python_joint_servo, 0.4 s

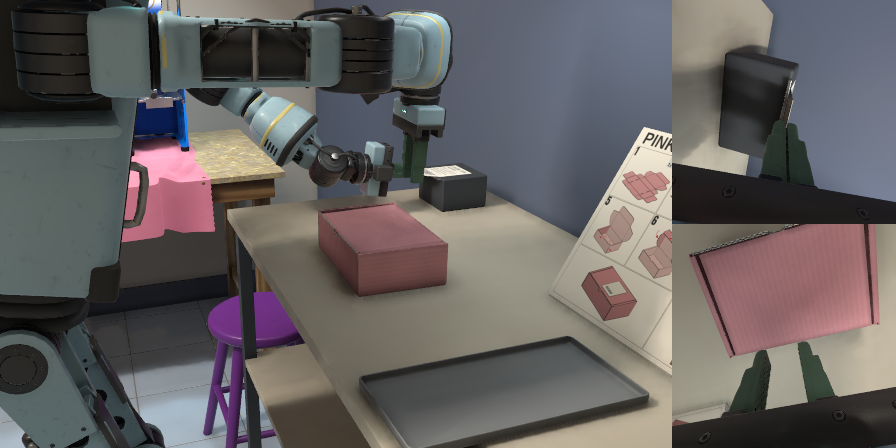R joints 99 4 -93 57 92 -88 56, 549 -17 172, -6 1 -100, 6 100 1, 30. L joints 80 34 -110 64 -38 -43 47, 709 295 82, 99 -1 -14, 14 -1 99, 0. Torso joints 498. Base. Camera 33 -1086 494, 31 89 -33, 94 -34 -1
right.servo_j([1.732, 0.074, -1.617, 1.002, 1.609, -1.528, 0.985])
right.gripper.move(0.030)
left.servo_j([1.388, 0.589, -1.914, 1.118, -0.667, -0.744, 0.828])
left.gripper.move(0.000)
torso.move(0.498)
base.move(0.000, 0.000, 0.000)

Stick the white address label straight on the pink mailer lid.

right.servo_j([1.728, 0.073, -1.618, 0.999, 1.609, -1.526, 0.984])
left.servo_j([1.410, 0.593, -1.941, 1.138, -0.643, -0.753, 0.824])
